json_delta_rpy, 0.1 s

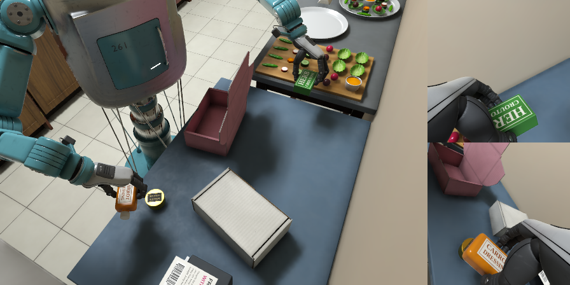R 497 -219 127, 1 0 -100, 47 88 0, 47, tips 15 15 124, 21 77 125, 4 78 125. L 454 448 149, 26 -27 -93, -86 -50 -10, 50, tips 15 -15 124, 21 -79 125, 4 -80 125. Base. Camera 949 -200 790, -55 30 -78, 54 84 -5

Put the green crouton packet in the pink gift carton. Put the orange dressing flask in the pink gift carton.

{"right": {"grip": 0.34}, "left": {"grip": 0.37}}
